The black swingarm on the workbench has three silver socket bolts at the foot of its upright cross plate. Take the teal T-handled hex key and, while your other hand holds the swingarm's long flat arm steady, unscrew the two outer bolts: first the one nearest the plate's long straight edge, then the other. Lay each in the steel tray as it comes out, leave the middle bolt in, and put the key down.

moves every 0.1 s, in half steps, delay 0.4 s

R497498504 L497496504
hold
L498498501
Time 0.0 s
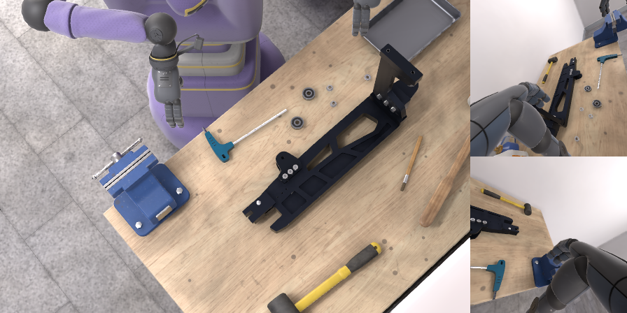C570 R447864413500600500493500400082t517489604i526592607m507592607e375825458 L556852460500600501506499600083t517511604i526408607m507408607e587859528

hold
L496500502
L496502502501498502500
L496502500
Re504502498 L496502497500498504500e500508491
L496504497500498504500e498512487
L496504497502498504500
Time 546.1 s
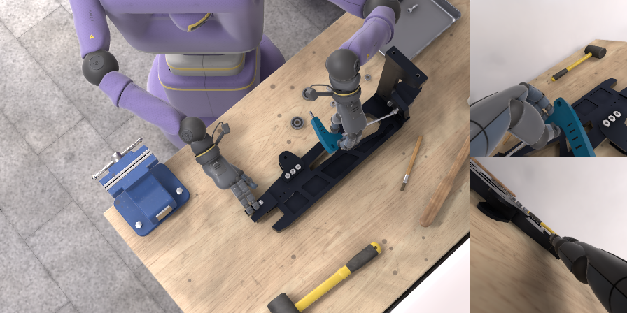C570 R477921374523591466549459423026t551588563i526630585m507630585e394881449 L540882393475597496444489582011t517475605i526449606m507449606e572874472

Ri492487513m492487512 L496530500507500483500
Ri492487513m492487512 L494520505505504487500
Ri492487513m492487513 L496510506
Ri492486513m492487513
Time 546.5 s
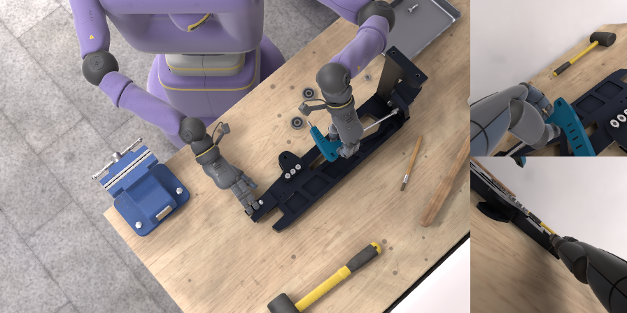C570 R477921374523591466549459423026t551588563i526630584m507630584e394881449 L540889390487599503438489578011t517475605i526449606m507449606e568875467

Ri492486513m492487513
Ri492486513m492487513
Ri492486513m492487513 L499500503496500495500
Ri492486513m492487513 L495506504484500485500
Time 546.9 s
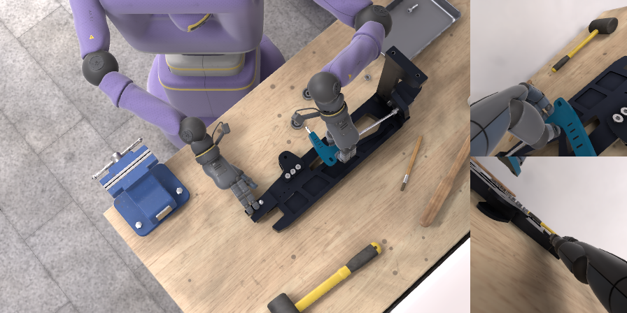C570 R477921374523591466549459423026t551588563i526630584m507630584e394881449 L539892390492600505439491579011t517475605i526449606m507449606e567875466

Ri492486513m492487513 L496506506467496478500
Ri492486513m492487513 L498498505450492470500
Ri492486513m492487513 L500492504438488463500
Ri492486513m492487513 L499490503430486460500e511518519
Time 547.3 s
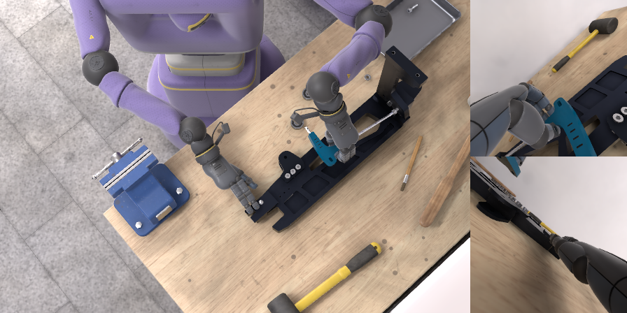C570 R477921374523591466549459423026t551588563i526630584m507630584e394881449 L539893390499600497439502579011t517475605i526449606m507449606e568876467

Ri492486513m492487513 L501490502430484460500
Ri492486514m492487513 L500492500438484463500
Ri492486514m492487513 L498496501450486469500
Ri492486514m492486513 L496496502464490475500
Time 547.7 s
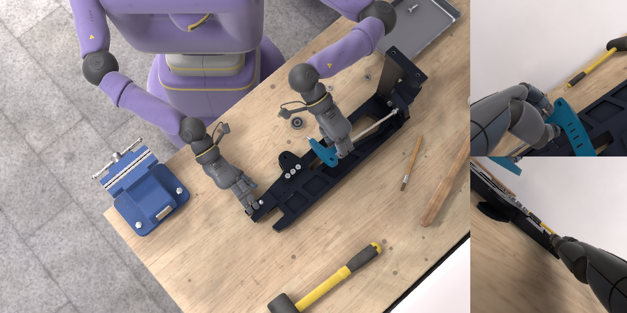C570 R477921374523591466549459423026t551588563i526630584m507630584e394881449 L540892390523589460438545565011t517475605i526449606m507449606e572880473

Ri492486513m492487513 L496500502482494486500
Ri492486513m492487512 L496506497502498495500t505463480
Ri492486513m492487512 L494506496511500499500
Ri492486513m492487512 L491500495508500503500
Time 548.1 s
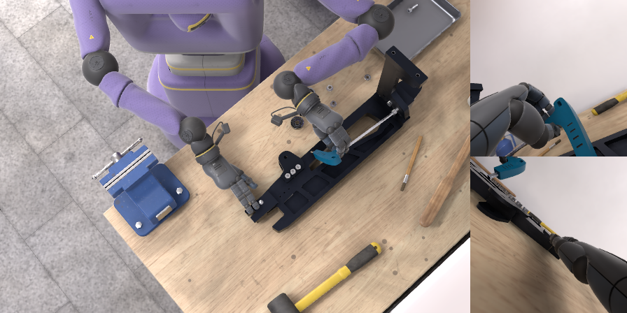C570 R477921374523591466549459423026t551588563i526630585m507630585e394881449 L540891389545561435447577535011t517475605i526449606m507449606e570886472

Ri492486513m492487512 L491496495
Ri492486513m492487512 L491494495499500503500
Ri492486513m492487512 L490494498509504509500
Ri492487513m492487512 L487496500526512518500
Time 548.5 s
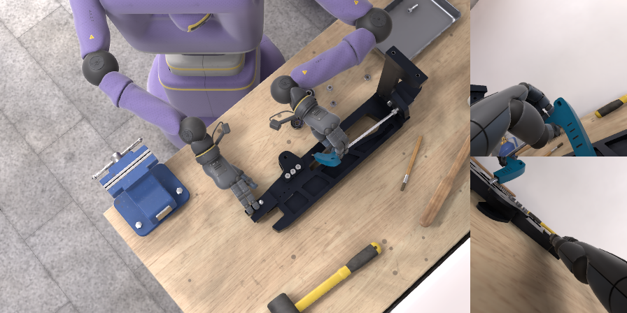C570 R477921374523591466549459423026t551588563i526629585m507629585e394881449 L539892388546562437448577537011t517475605i526449606m507449606e569886470

Ri492487513m492487512 L486494504545518530500e512470506
Ri492487513m492488512 L486496507557522537500e511464504
Ri492487513m492487512 L485494510564524541500
Ri492487513m492487512 L488494512569526543500
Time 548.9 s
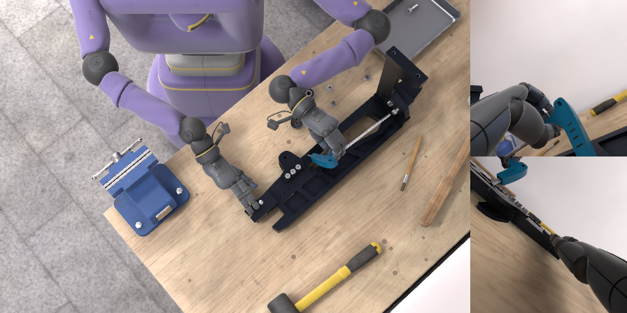C570 R477921374523591466549459423026t551588563i526629585m507629585e394881449 L537892388540570441444569546011t517475605i526449606m507449606e569885470

Ri492486513m492487513 L491490513567526543500
Ri492486513m492487513 L494488512551520538500
Ri492486513m492487513 L502486508531512527500
Ri492486513m492487513 L515476504510502522500
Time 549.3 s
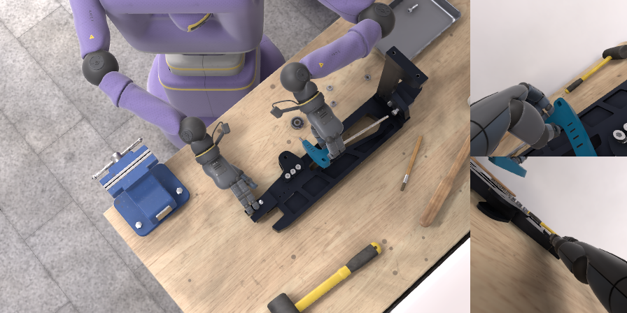C570 R477921374523591466549459423026t551588563i526630584m507630584e394881449 L534892391504598483443516580011t517475605i526449606m507449606e570878470

Ri492486513m492487513 L525466501496494520500
Ri492486513m492487513 L527464501489492519500
Ri492486513m492487513 L524470500488492517500
Ri492486513m492487513 L516480501494496510500
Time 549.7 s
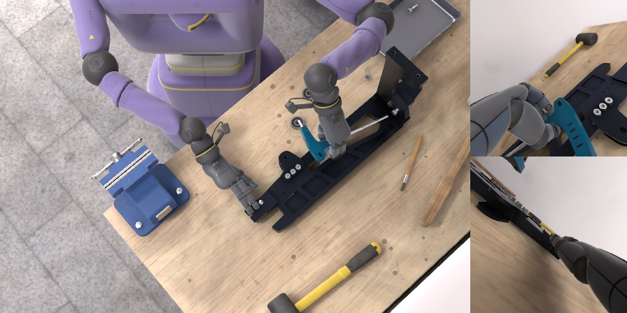C570 R477921374523591466549459423026t551588563i526630584m507630584e394881449 L535889393485599502448490585011t517475605i526449606m507449606e570875469

Ri492486513m492487513 L506492504
Ri492486513m492487513 L500496504
Ri492486513m492487513 L500496504500500500500
Ri492486513m492487513 L500494504
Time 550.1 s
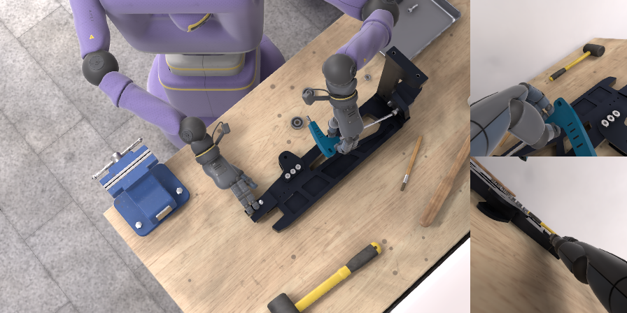C570 R477921374523591466549459423026t551588563i526630584m507630584e394881449 L540883392473596495445489583011t517475605i526449606m507449606e573875473

Ri492486513m492487513 L501490506
Ri492486513m492487513 L501488506
Ri492486513m492487513 L500490504
Ri492486513m492487513 L498496501502498499500
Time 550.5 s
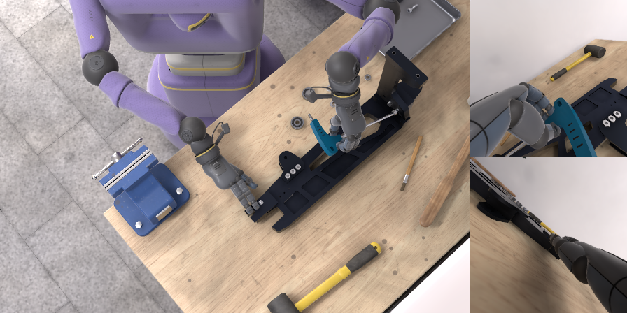C570 R477921374523591466549459423026t551588563i526630584m507630584e394881449 L540882393473596495446489583011t517475605i526449606m507449606e573874473

Ri492486513m492487513 L498504496505496496500
Ri492486513m492487513 L498516490508494489500
Ri492486513m492487513 L498526486513492485500
Ri492486513m492487513 L498532486514490482500
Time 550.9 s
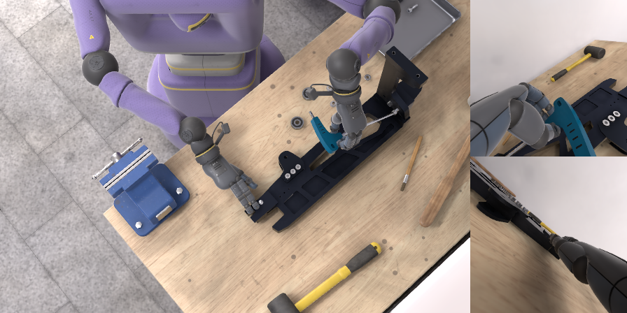C570 R477921374523591466549459423026t551588563i526630584m507630584e394881449 L540881394473596495445489583011t517475605i526449606m507449606e573874473

Ri492486513m492487513 L500534487512490483500
Ri492486513m492487513 L497530495510496484500
Ri492486513m492487513 L493526503507502486500e495498494
Ri492486513m492486513 L494516507502504490500e500498500
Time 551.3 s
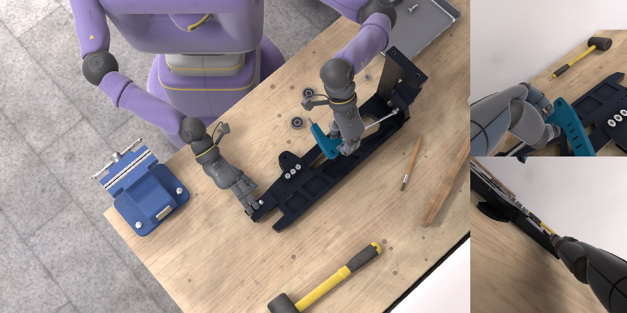C570 R477921374523591466549459423026t551588563i526630584m507630584e394881449 L540888390484599502439489579011t517475605i526449606m507449606e569875468

Ri492486513m492486513
Ri492486513m492487513
Ri492486513m492487512
Ri492486513m492487512 L499498503499498498500
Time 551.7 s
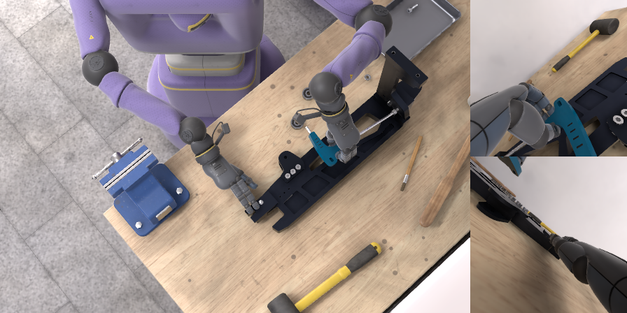C570 R477921374523591466549459423026t551588563i526630585m507630585e394881449 L539892390492600506439491579011t517475605i526449606m507449606e568875466

Ri492486513m492487513 L498504505489500492500
Ri492486513m492487512 L496508506476500483500
Ri492486513m492487512 L496502506458494473500
Ri492486513m492487513 L498494505442488466500
Ri492486513m492487512 L500490504433486461500
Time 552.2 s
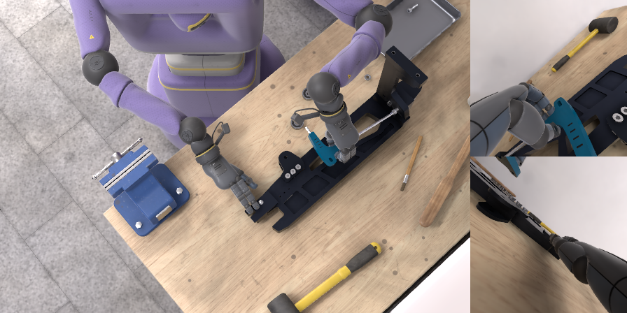C570 R477921374523591466549459423026t551588563i526629585m507629585e394881449 L539893390495600503439495579011t517475605i526449606m507449606e568875467

Ri492487513m492487512 L501490502430484460500
Ri492486513m492487513 L500492500435484462500
Ri492487513m492487513 L498494501443486465500
Ri492486513m492487513 L498496501456488472500e489520492
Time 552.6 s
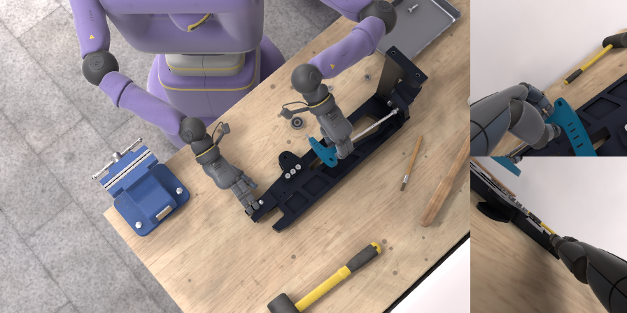C570 R477921374523591466549459423026t551588563i526630585m507630585e394881449 L540893390519592465438538568011t517475605i526449606m507449606e572879472

Ri492486513m492487513 L496498502471492481500
Ri492486513m492487513 L496502500491496491500
Ri492486513m492487513 L495508498508498498500
Ri492486513m492487513 L493504494512500501500
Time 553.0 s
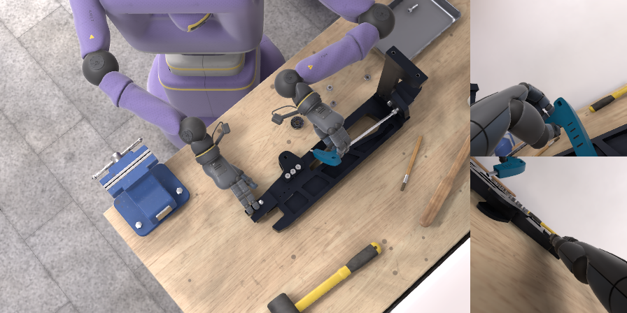C570 R477921374523591466549459423026t551588563i526630585m507630585e394881449 L540891389543563436446575538011t517475605i526449606m507449606e570885472

Ri492486513m492487513 L491498495505500502500
Ri492486513m492487513 L489494496502500504500
Ri492486513m492487513 L492492497501502506500
Ri492486513m492487513 L488494499516508515500
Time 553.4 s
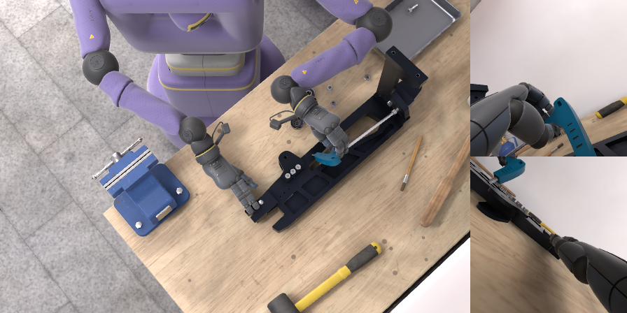C570 R477921374523591466549459423026t551588563i526630585m507630585e394881449 L540892388547562437449577537011t517475605i526449606m507449606e569886471

Ri492486513m492487513 L486498502535514523500
Ri492486513m492487513 L485496505553520532500
Ri492486513m492487513 L486496509563522539500
Ri492486513m492487513 L487494510566524542500
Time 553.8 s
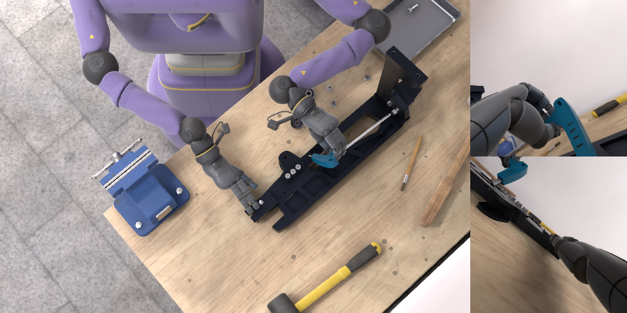C570 R477921374523591466549459423026t551588563i526630585m507630585e394881449 L537892388539570441444569546011t517475605i526449606m507449606e569885470

Ri492486513m492487513 L488492512570526544500e497468488
Ri492486513m492487513 L493490512560524542500
Ri492486513m492487513 L498486510542518533500
Ri492486513m492487513 L508482507520508524500
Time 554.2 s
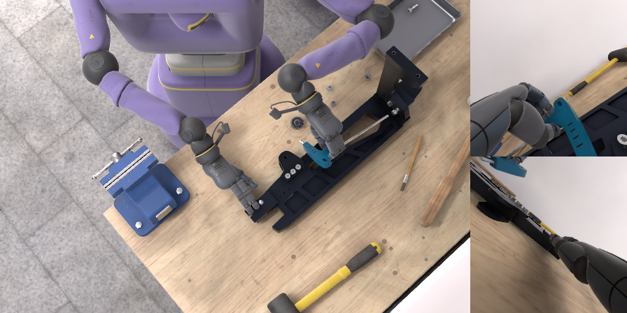C570 R477921374523591466549459423026t551588563i526630585m507630585e394881449 L534892390508597477441524577011t517475605i526449606m507449606e570880470

Ri492486513m492487512 L520470504501498521500
Ri492486513m492487512 L527464501490492520500
Ri492486513m492487512 L526466499489492519500
Ri492486513m492487512 L520474499493494512500
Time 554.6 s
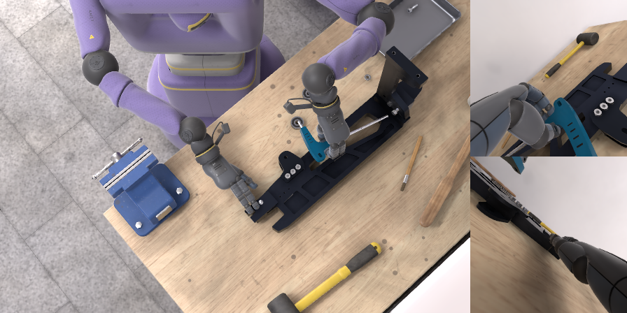C570 R477921374523591466549459423026t551588563i526630585m507630585e394881449 L535889393485599502449490585011t517475605i526449606m507449606e569875469

Ri492487513m492487512 L510486502496496506500
Ri492487513m492487512 L504494505
Ri492487513m492488512
Ri492487513m492487512 L500496504
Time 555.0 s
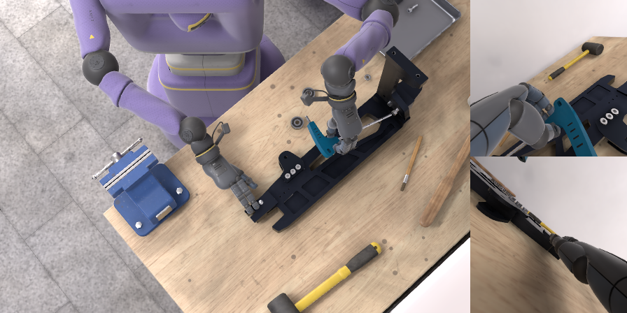C570 R477921374523591466549459423026t551588563i526629585m507629585e394881449 L539883392473596495446489583011t517475605i526449606m507449606e572874473

Ri492487513m492487512 L501492506
Ri492486513m492487512 L501488506
Ri492486513m492487512 L501488506
Ri492487513m492487512
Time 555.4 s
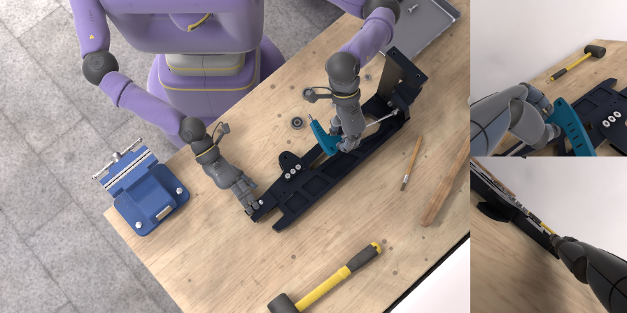C570 R477921374523591466549459423026t551588563i526630584m507630584e394881449 L540883393473596495445489583011t517475605i526449606m507449606e573874474

Ri492487513m492487512 L499500498503498496500
Ri492487513m492488512 L498510492506496490500
Ri492487513m492487512 L497522488511492486500
Ri492486513m492487513 L498530486513490485500
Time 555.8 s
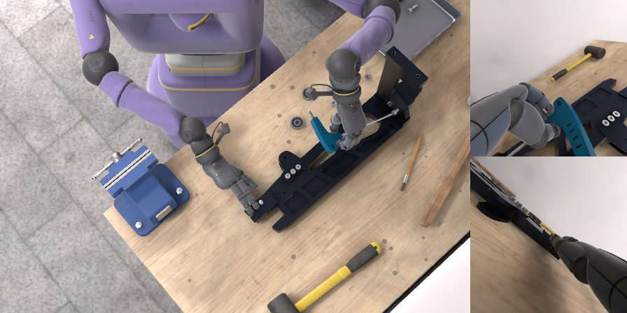C570 R477921374523591466549459423026t551588563i526630585m507630585e394881449 L540881394473596494445489583011t517475605i526449606m507449606e573874474

Ri492486513m492487513 L502534486515490484500
Ri492486513m492487513 L500532491512494483500
Ri492486513m492487513 L496530502507500483500
Ri492486513m492487513 L496522506505502487500
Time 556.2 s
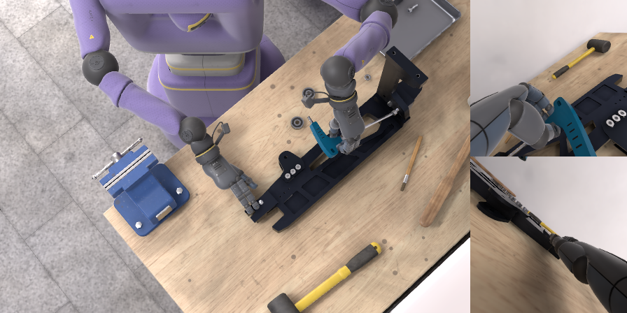C570 R477921374523591466549459423026t551588563i526630584m507630584e394881449 L540886391482598501440489579011t517475605i526449606m507449606e570874469

Ri492486513m492487513 L501510506503502492500
Ri492486513m492487513
Ri492486514m492487513 L504500505
Ri492486514m492487513
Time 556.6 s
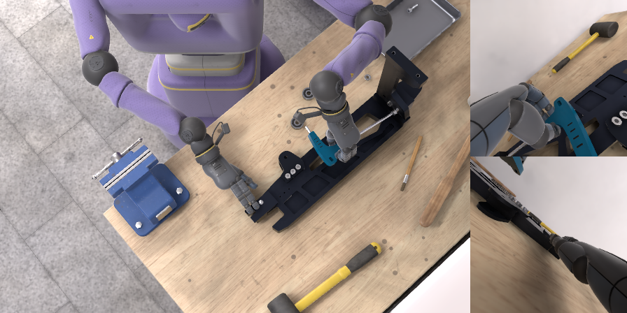C570 R477921374523591466549459423026t551588563i526630584m507630584e394881449 L539892390492600505439491579011t518475605i526449606m507449606e567875466

Ri492486514m492487513 L500500500
Ri492486513m492487513 L493500494t503463481
Ri492487513m492487512 L491486495496500506500
Ri492487513m492487512 L497464504487504519500
Ri492486513m492487512 L506452513483508526500e529490533
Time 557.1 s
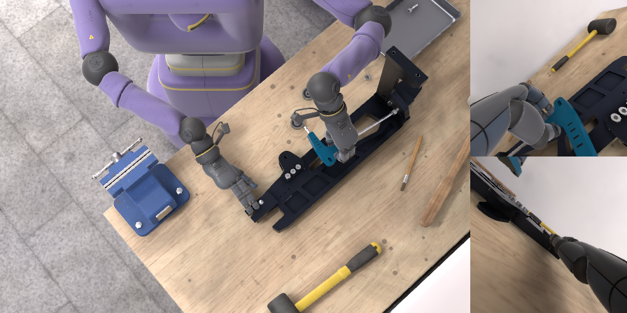C570 R477921374523591466549459423026t551588563i526630584m507630585e394881449 L539892390492600506439491579011t518475605i526449606m507449606e567876466

Ri492486513m492487512 L512456516485508525500
Ri492486513m492487512 L509468514489504519500
Ri492486513m492487512 L504484509
Ri492487513m492487512 L503494505
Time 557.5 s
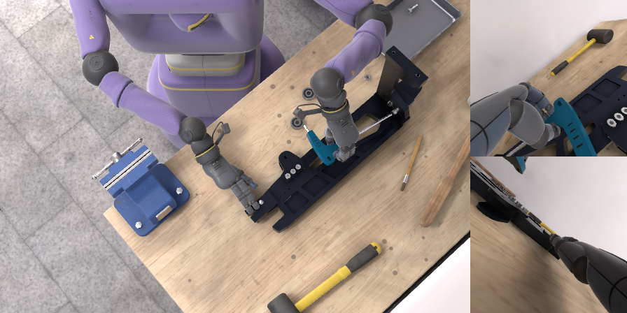C570 R477921374523591466549459423026t551588563i526630585m507630585e394881449 L539887391481598499443490581011t517475605i526449606m507449606e570875469

Ri492487513m492487512
Ri492487513m492487512 L500494504
Ri492487513m492487512 L501490506
Ri492486513m492487512 L502488508
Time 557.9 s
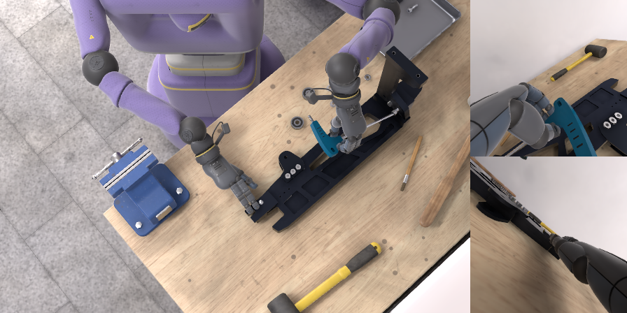C570 R477921374523591466549459423026t551588563i526630585m507630585e394881449 L540883392473596495445489583011t517475605i526449606m507449606e573874473

Ri492486513m492487512 L501488506500500500500
Ri492486513m492487513
Ri492486513m492487513 L499500498503498496500
Ri492486513m492487513 L497510493507496492500
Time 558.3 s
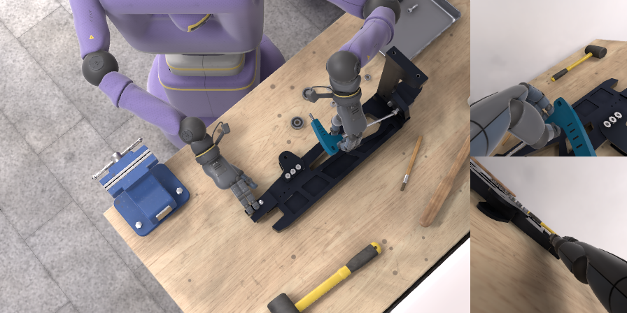C570 R477921374523591466549459423026t551588563i526630585m507630585e394881449 L540881393473596495445489583011t517475605i526449606m507449606e573874473

Ri492487513m492487513 L497522488511494486500
Ri492486513m492487513 L498530486512492483500
Ri492486513m492487513 L499532485512490483500
Ri492486513m492487513 L500532491510494484500
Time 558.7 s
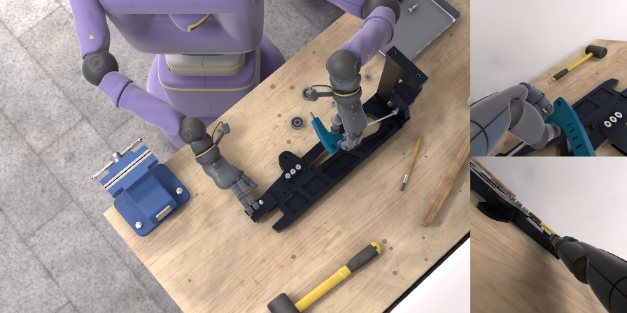C570 R477921374523591466549459423026t551588563i526630584m507630584e394881449 L541882393475597497444489582011t517475605i526449606m507449606e572873472

Ri492486513m492487513 L496530500508500485500
Ri492486513m492487513 L494522505505502487500
Ri492486513m492487513 L495510504503502492500
Ri492486513m492487513
